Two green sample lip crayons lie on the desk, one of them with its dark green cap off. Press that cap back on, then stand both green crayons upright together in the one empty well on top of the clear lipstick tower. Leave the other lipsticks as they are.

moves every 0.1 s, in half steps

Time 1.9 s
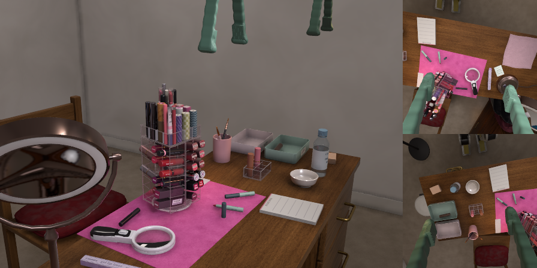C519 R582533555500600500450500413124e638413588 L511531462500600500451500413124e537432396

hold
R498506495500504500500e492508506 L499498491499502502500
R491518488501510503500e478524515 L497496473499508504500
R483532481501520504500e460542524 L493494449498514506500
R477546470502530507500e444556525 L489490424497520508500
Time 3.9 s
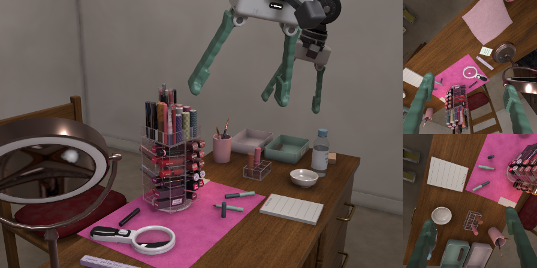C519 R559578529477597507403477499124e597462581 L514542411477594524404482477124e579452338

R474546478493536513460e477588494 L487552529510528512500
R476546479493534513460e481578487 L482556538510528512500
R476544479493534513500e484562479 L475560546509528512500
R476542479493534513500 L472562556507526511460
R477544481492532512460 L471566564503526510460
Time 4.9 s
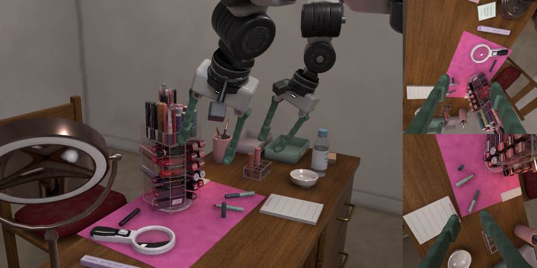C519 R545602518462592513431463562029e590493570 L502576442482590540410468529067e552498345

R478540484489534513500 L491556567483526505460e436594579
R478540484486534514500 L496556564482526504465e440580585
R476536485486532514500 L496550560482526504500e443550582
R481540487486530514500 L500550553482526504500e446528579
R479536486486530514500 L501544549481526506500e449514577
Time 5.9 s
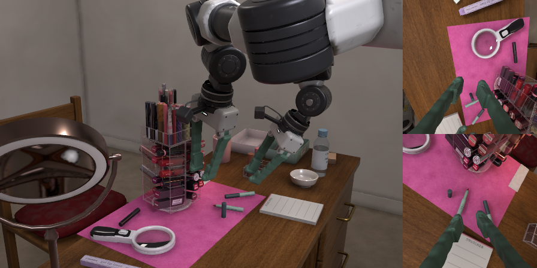C519 R534622511449584517488473596024e593520561 L502600469486598514439480577024e526516387

R480530491484530515500e518548496 L499528525480522508500e473488571
R482532491484528515500e523554500 L502526524480524510500e474488572
R480532495481528517500 L500524523480524510500e478486573
R482532496481530517500 L499522521478524509500e480484574
R482530496481528517500 L498520516480522510500e485482573
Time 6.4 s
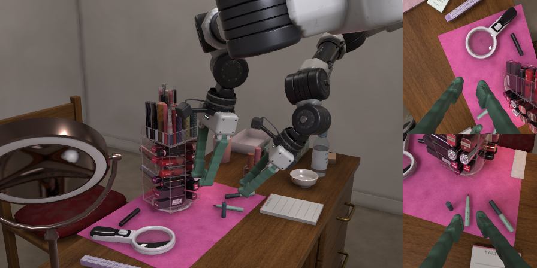C519 R529630509442580519518490598024e598532559 L501607475479598498459493591024e519512406

R485526495484524515500 L500518513481520510500e488482564
R485518499487520512500 L499512508485516507500e493484549
R492514497491514507500 L499508504490510505500e495490532
R496506499
L503502499498502499500
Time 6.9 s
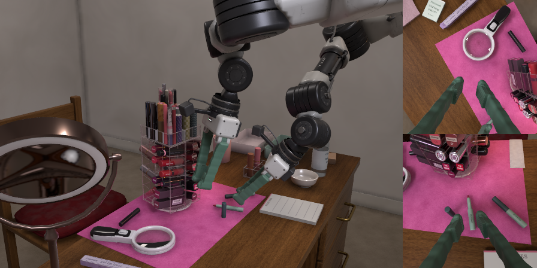C519 R527635509439577521532499595024e601537556 L501610476474596491468500595024e517509417

hold
hold
hold
R495510502
R488522504498500499500e508512496
R485534505e513520494
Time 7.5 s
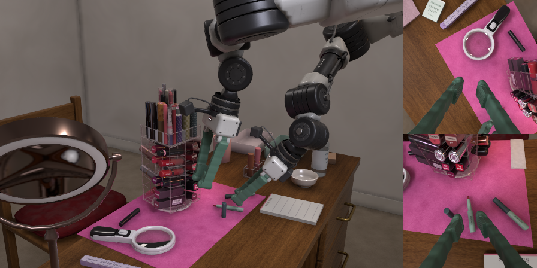C519 R525637509439577520531500595024e601537556 L501609476474596491469500595024e517509417

R484540509499500502500e511520487
R487530506499500502500e508514488 L499502502
R491516501e506510496
Re504506499
hold
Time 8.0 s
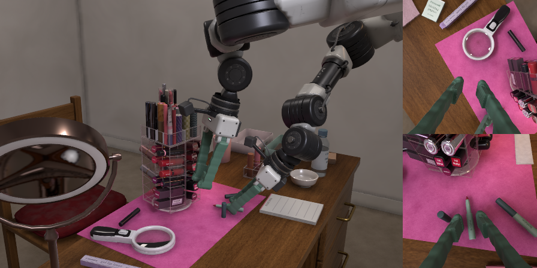C519 R522643511439577520532500595024e603541554 L501610476474596491469500595024e517509418

R500502500500500500490
R500502500500500500490
R500502500500500500490
R499502497498500499483
hold
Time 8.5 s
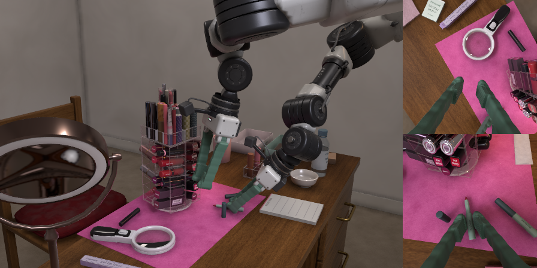C519 R522643511439577520532500595011e603541554 L501609476474596491469500595024e517509418

hold
hold
hold
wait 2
R504486501499498502500 L503502503
R508468503 L507504509e498492512
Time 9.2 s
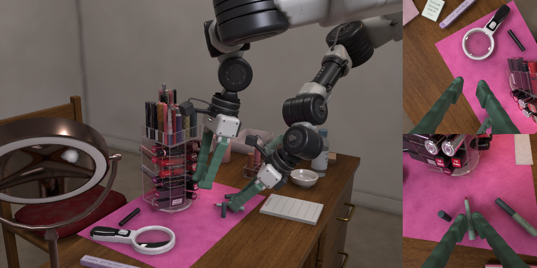C519 R523641511438576519531501595010e603541555 L502610477474596491469500595024e517509418

R509442512500492511500 L514510520500502500500e497484527
R514422515500486517500 L519514530e497484537
R520412522498482523500 L525520537500504500500e498488546
R525412526497480527500 L528522540500504500500e500490553
R529414527497478527500 L528524542500504500500e503488558
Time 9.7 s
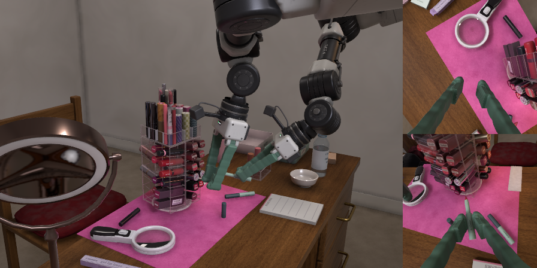C519 R528620516423563508516507598010e600527575 L508615485473596492472500596024e517505428

R530418528497478527500 L525524543500504500500e504484561
R525440524499484521500 L521520531500504500500e505490546
R519466517500490513500 L511514517e504500525
R511476510499492508500 L507510511501502498500e503504510
R510480508500494506500e490466492 L507510511501504498500e504506508
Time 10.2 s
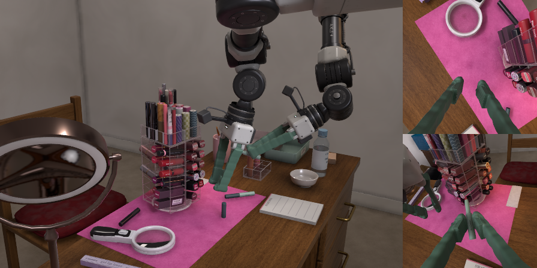C519 R533607521414552497503509600010e594504578 L512619492474596493474500597024e518504439

R508478507500494506500e506496519 L507508511
R512480508499494508500e522528546 L507510511
R511478510499494510500e532544554 L508508513
R512476513499492510500e536550549 L508508513500502500500
R512470513498492512500e535548544 L506510513502504501500
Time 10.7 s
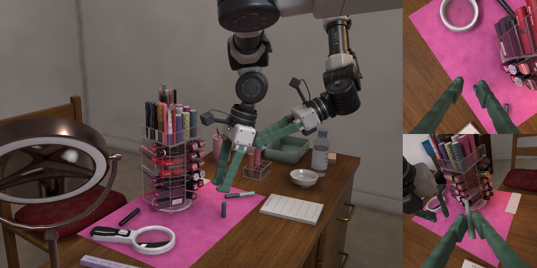C519 R537601523412547493497510599010e600512590 L513621495474596493476500597024e519506442

R514468514499490515500e532540535 L507514511
R514466514499490515500e529532527 L507514511500502500500
R514466514499490515500e527524526 L505512515500504500500
R521460518498488516500e535528538 L507520515500504500500
R533438527498482525500e562530565 L508524520500506500500
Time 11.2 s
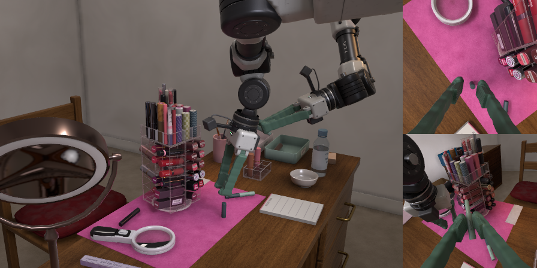C519 R542591528408535483486510598010e609519601 L515626499473596494479500598024e520509445

R540428531497480527500e580528579 L508526520500506500500e512528515
R534438529498484525500e575518569 L505520515
R522460516498488516500e552512544 L504516506500502500500
Re525506520
R501496498
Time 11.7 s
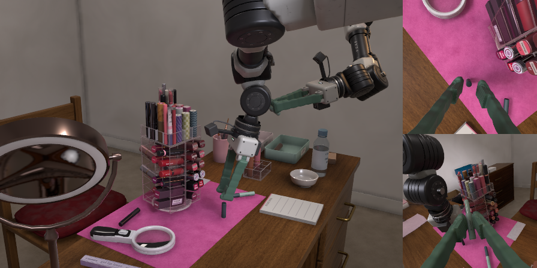C519 R548579533406522473474508596010e624523615 L516630501473596495482500598024e522513448

hold
R500500500
L500504500
L496514499
L492524497
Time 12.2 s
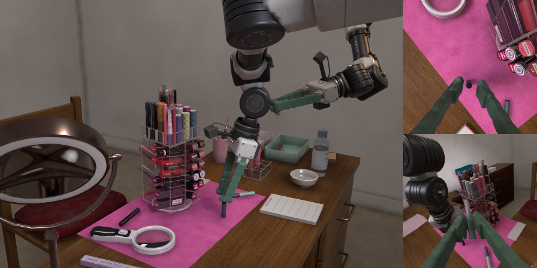C519 R548579533406522473474508596010e624523615 L516632501473596495482500598024e523514448

L490530499501502503500
L492528499
L496520499
L498510499
L498504499
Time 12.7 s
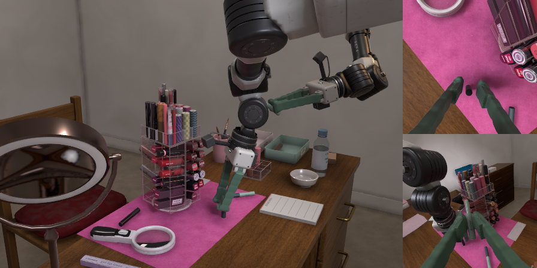C519 R548579533406522473474508596010e624523615 L514637501472596496483500598024e524517448

hold
hold
L500500500500500500476
hold
hold
hold
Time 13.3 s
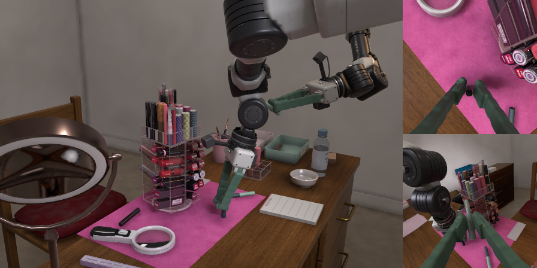C519 R548579533406522473474508596010e624523615 L514637501472596496483499598013e524517448

hold
hold
hold
hold
L504484501501500496500
L506464502501500492500
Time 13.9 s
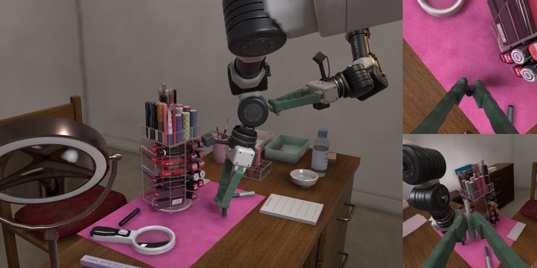C519 R548579533406522473474508596010e624523615 L515635501474596496483499598010e523517447

L513434507502498482500
L522414510506498472500
L524402515508498467500
L527400520507498462500e482442472
L525400526508498460500e486440485
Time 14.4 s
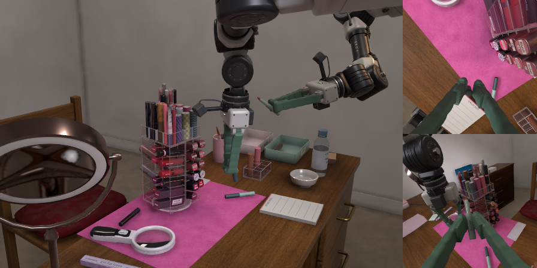C519 R548579533406522473474508596010e624523615 L520611505500600502481498598010e518504439

L525400532508498460500e491434497
L523402538508498460500e495442507
L521402542508498460500e500454517
L519408547508498460500e504452529
L516410550507498462500e507452539
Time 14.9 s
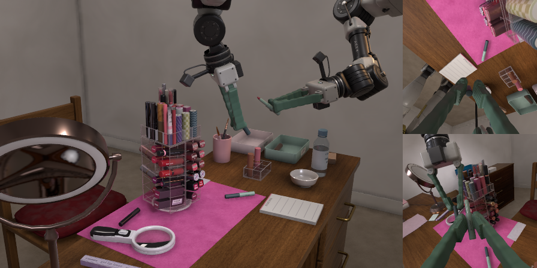C519 R548579533406522473474508596010e624522615 L526585516534593509478499598010e517489441

L515414554506498464500e512456549
L514416556508498465500e517462555
L511434546508498473500e516468550
L508456532505498480500e514478537
L504476518502500488500e511488523
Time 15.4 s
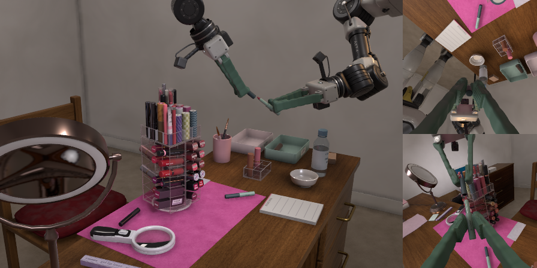C519 R548579533406522473474508596010e624522615 L529568528556582515476499597010e521479454

L502490507e504496512
hold
hold
hold
hold
L504504499500498500500
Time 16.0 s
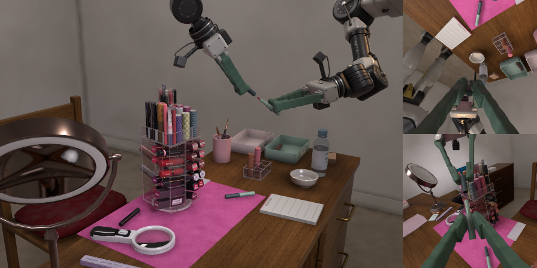C519 R548579533406522473474508596010e624523615 L529567528557581515477499597010e522479455

L508508501
L513514500
L516516502502500501500
L521518506
L525520507
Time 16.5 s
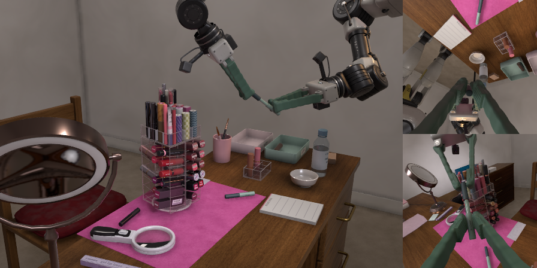C519 R548579533406522473474508596010e624523615 L533571528557581515476498597010e520482453

L525520507
L526520505
L521518506
L518514504
L516512503
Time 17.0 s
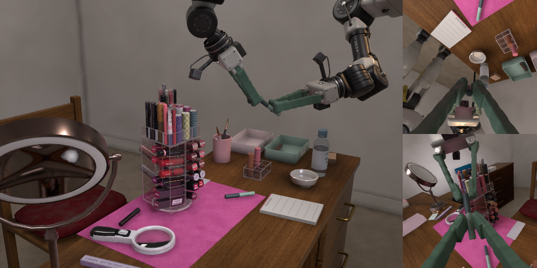C519 R549580533406523473474508596010e625523615 L538575530556581516476498597010e520486452

L516510503500500500500
hold
L510508501
L510508501
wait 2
L512508502
L512510502
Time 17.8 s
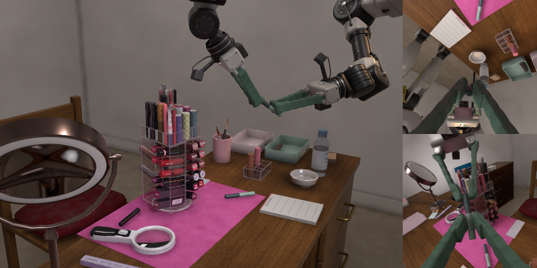C519 R549580533407523473474508596010e625523616 L539576530556581516475498597010e520487451

L514510503
L514510503
hold
hold
L506504500
L499498497
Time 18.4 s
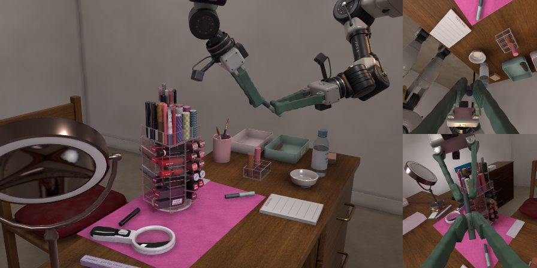C519 R549580533407523473474508596010e625523616 L539576530556581516475498597011e520487451

L494494498
L492494497
L494496498
hold
hold
R502500501500500500516
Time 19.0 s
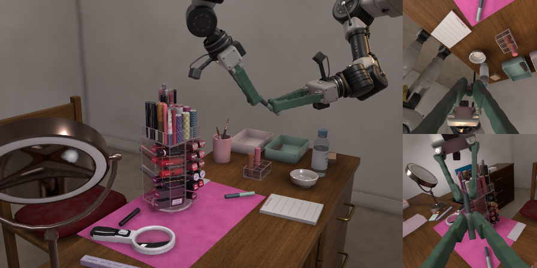C519 R548579533406522473474508596010e624523615 L537575530556581516476498597011e520486452

hold
hold
R500500500
hold
hold
R506500502 L494494498
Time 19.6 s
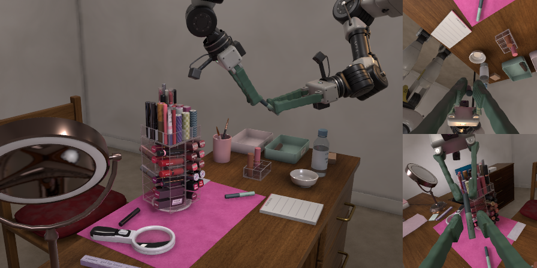C519 R548579533406522473474508596026e624523615 L537575530556581516476498597011e520485451

R517500506e520512509 L482486496499500502500
R521514507501500496500e529514515 L467470492497500509500
R515536505505500487500e527510514 L452450491495500520500
R499558502508500477500e517500512 L441434492492500527500
R482578496510498472500 L439430493490502533500
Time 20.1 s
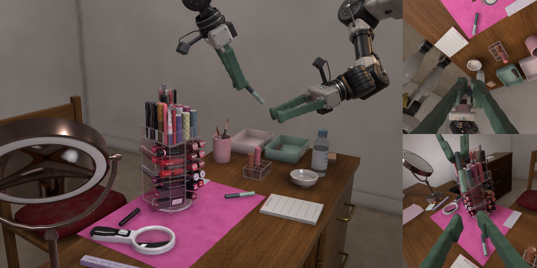C519 R551588534409533474475507597026e630525618 L526563528543589513476498597011e521475452

R472586494511498468500 L438430495491502537500e524404515
R470584496512498466500 L435432498491502537500e531408520
R473580497512498466500 L432438499492500535500e531426526
R477580498512498466500 L432450501492500535500
R475580498513498464500 L427456502492500535500
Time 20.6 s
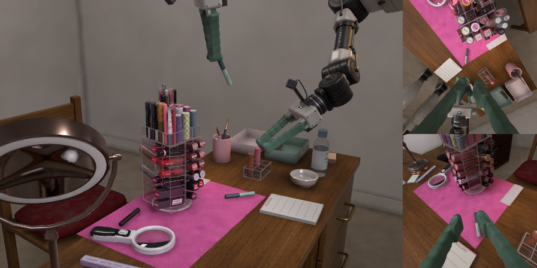C519 R543611532423560478475504597026e619517613 L508546527512599505477498597011e529454457

R475584498513498462500 L419466501489500536500
R475582499515498463500e465514456 L411474504491502537500
R477580498513498464500e471530449 L405486504491502537500
R482578498513498464500e468530442 L404494502491500537500
R485556499510500472500e469516444 L418498503493500531500
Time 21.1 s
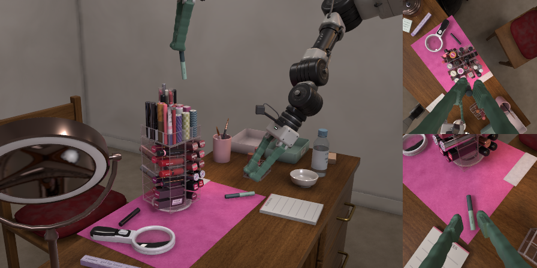C519 R536630532444581484474501597026e610521600 L486541528483598497478499598011e536450468

R492540497507500481500 L441506500496500522500
R494520498506500489500 L464504500497500514500
R499512497 L485504501
L497500501
hold
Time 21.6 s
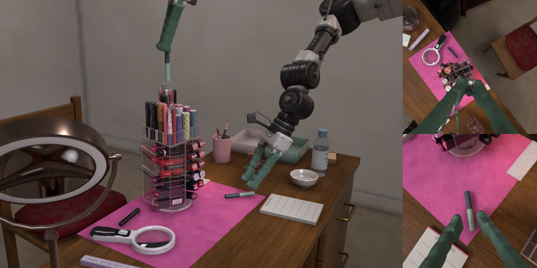C519 R535636532452587487474500597026e607523594 L477542528472596495479499598011e537452471

hold
hold
R498510499 L486502497499498497500
R494522498 L471506492497494497500
R491532497 L460516488495492496500
R487534500 L459526490495492496500
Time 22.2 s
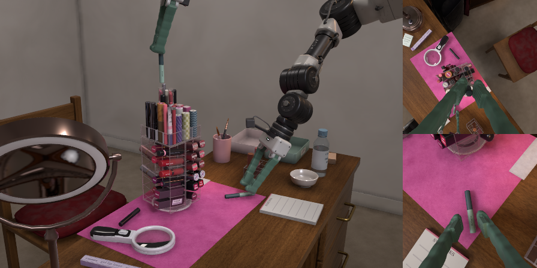C519 R534640531452587487474500597026e606526591 L472543526475596492475502597011e539458477

R492528499 L472550494499494497500
R494514498 L491570497
R496504499 L499580496499500502500
R498504499500500500490 L502582494
R498504499500500500490 L501570498
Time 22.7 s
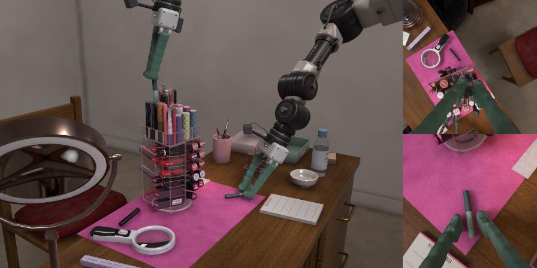C519 R533643531452587487474500597026e606528589 L469561525476597490473503596011e537471479

R498504499500500500490 L498552499
R498504499500500500491 L500538500
R498504499500500500492 L501530498
R500504500500500500492 L499524497e494522498
R500502500500500500494 L499520497e494522498
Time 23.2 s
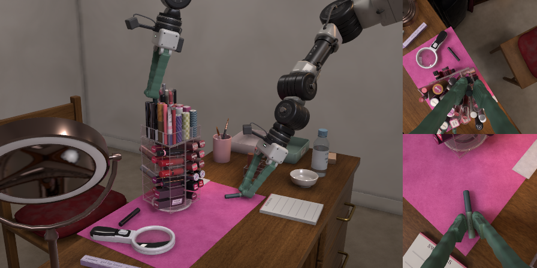C519 R533643531452587487474500597011e606528589 L469572524476596490473503596011e535477479

R500502500500500500495 L501518498
R500502500500500500495 L500510500
L500506500
hold
hold
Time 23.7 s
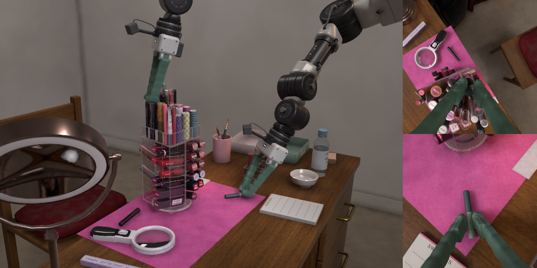C519 R533643531452587487474500597010e606528589 L469574524476596490473503596011e535479479

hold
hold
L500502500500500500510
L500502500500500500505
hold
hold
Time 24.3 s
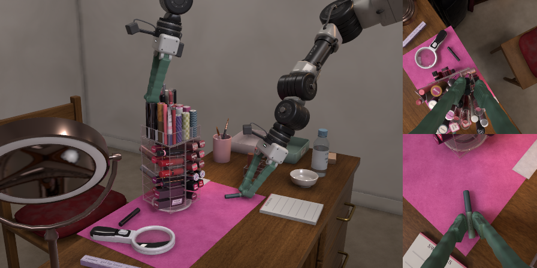C519 R533643531452587487474500597010e606528589 L469574524476596490473503596016e535479479

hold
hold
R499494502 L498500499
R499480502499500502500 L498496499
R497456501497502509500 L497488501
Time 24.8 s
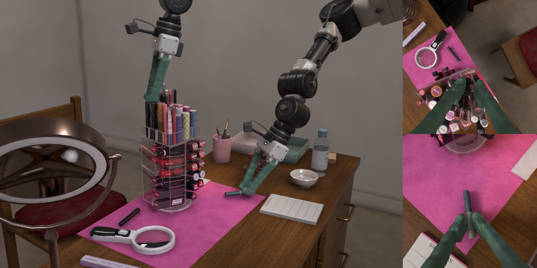C519 R533641531451586487474500597010e606527590 L469574524476596490473503596016e535479479

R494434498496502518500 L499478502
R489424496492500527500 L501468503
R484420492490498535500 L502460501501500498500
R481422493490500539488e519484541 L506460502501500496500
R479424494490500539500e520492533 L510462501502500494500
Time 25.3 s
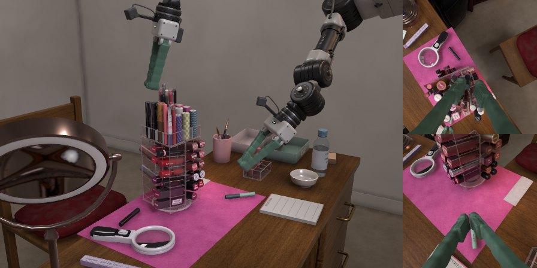C519 R529620529429568482475499597001e611521601 L470564525477597491473503596016e535474478

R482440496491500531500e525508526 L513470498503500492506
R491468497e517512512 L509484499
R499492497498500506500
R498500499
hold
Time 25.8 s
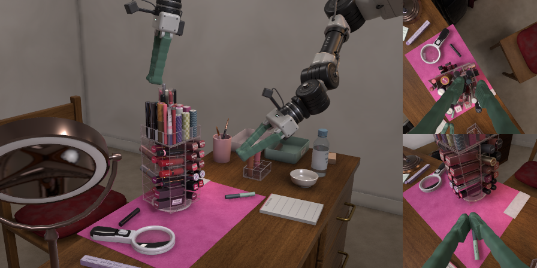C519 R527614529423560480475500597000e614522604 L471561524480598492473503596022e535471477

hold
R504514501501500496526
R508530501503500491500
R511550500503502484500
R513562500505502480500
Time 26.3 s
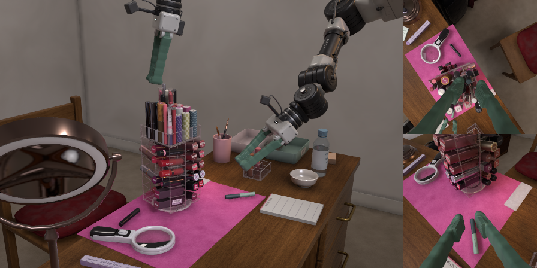C519 R529622529428567482475500597025e613524603 L471561524480598492473503596022e535471477

R514568503506500479500
R514566503505500480500
R510562501503502484500
R502556501501502490500
R496546499
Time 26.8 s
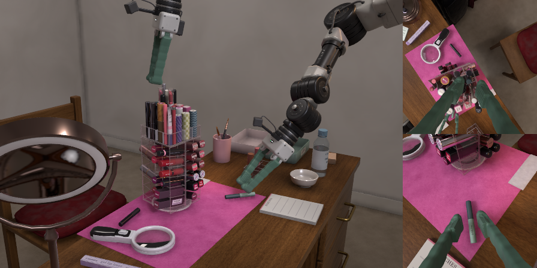C519 R531638530437576484476500597026e612531596 L471561524480598492473503596022e535471477

R496536499501500498500
R496524499
R498514499
R500506500
hold
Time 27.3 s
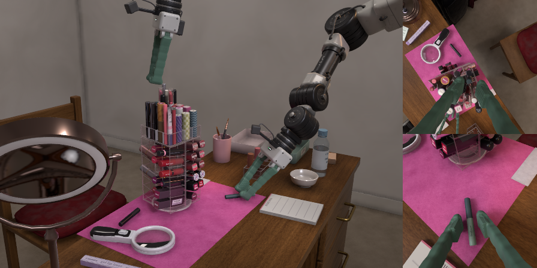C519 R530643529437576484476500597026e612534593 L471561524480598492473502596022e535471477

R500504500500500500490
R500504500500500500490
R500504500500500500490
R501502496501500498482
hold
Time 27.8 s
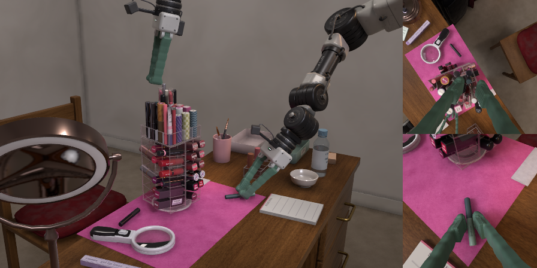C519 R530643529438577485476500597011e612535592 L471562524480598492473503596022e535471477

R501502498500500500500
hold
hold
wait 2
R500502500500500500510
R500502500500500500506
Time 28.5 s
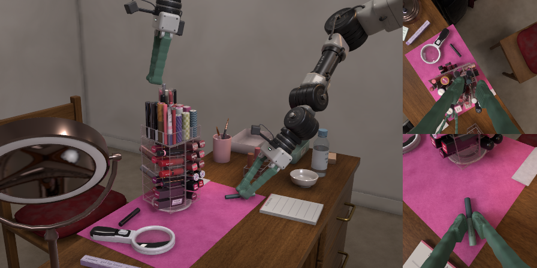C519 R530643529438577485476500597010e612535592 L471561524480598492473503596022e535471477

hold
R500502500
R501504498
R501506498
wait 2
R501506498500498500492
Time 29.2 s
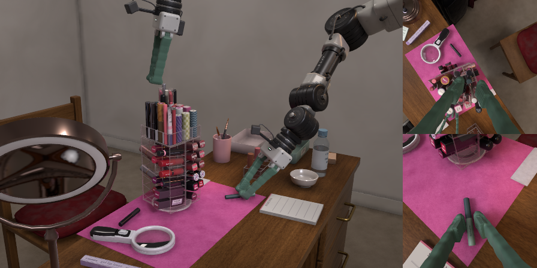C519 R530643530437577485477500597016e612535592 L471561524480598492473503596022e535471477

R501506498500498500492e495498496
R501506498498500499492
hold
R501506498500500500489
hold
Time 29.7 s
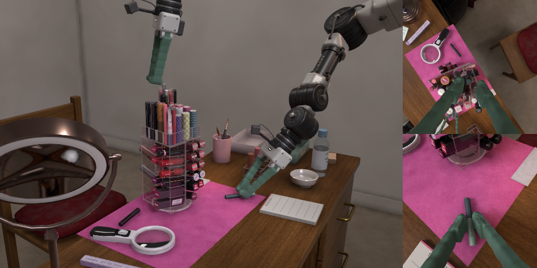C519 R530643530437576485476500597010e612534592 L471561524480598492473503596022e535471477

hold
hold
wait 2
R501498498
R501488498 L500500500500500500504
R500472500
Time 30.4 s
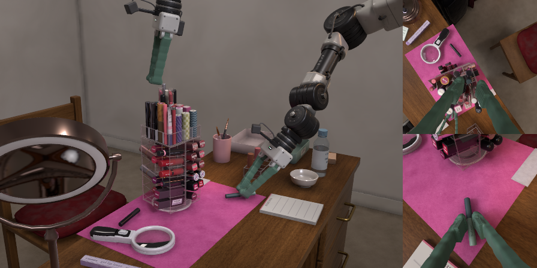C519 R530641529437576485476500597010e612534593 L471561524480598492473503596023e535471477

R497460501499500504500
R496446501497500514500
R494434498494500523500
R492424497493500531500 L502498501501500498500
R489418494491500537500e533512533 L504492499501500496500
